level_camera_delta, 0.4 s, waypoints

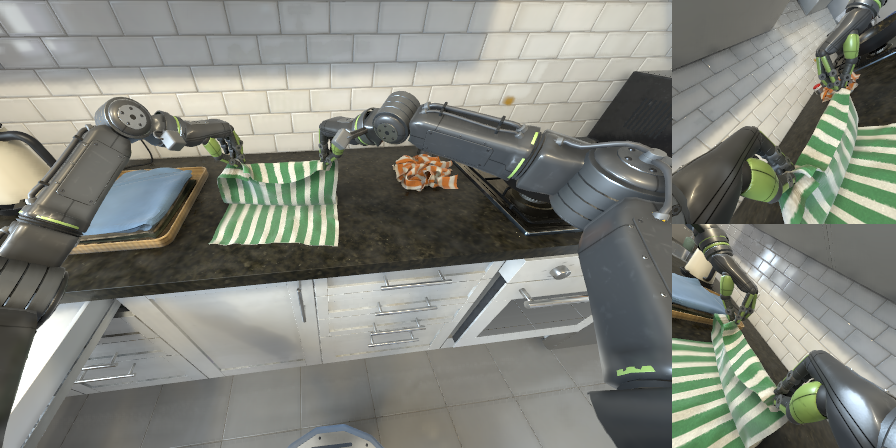R -23 274 540, -27 91 31, -61 -41 68, 0, tips 16 41 124, 21 51 126, 4 52 126, -12 47 122, -27 49 109. L -244 282 549, 25 92 31, -57 40 -72, 0, tips 16 -38 124, 21 -51 126, 6 -48 125, -13 -47 122, -28 -49 110. Base. Head -5 42. Camera 1357, 0 67 74, 100 0 0

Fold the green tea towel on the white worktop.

R501465536510502508501t503533482i498478490m501489494r500500500l499501500 L500468533511495492500t503465482i497523489m498509495l500500500 B500500500 E499500
